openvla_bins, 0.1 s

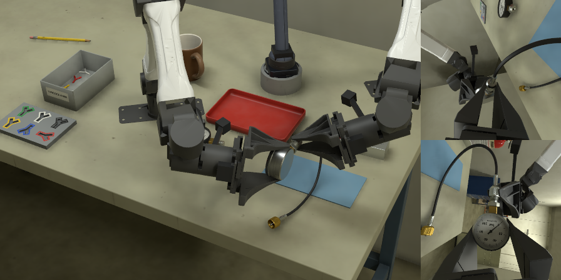R 128 38 1280, 99 15 -1, 13 -91 -38, 62. L 168 3 1322, -94 30 18, 35 86 38, 19. Camera 969, -3 -78 -62

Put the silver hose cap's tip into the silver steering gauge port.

128 127 128 128 128 127 193 127 127 128 113 144 106 48
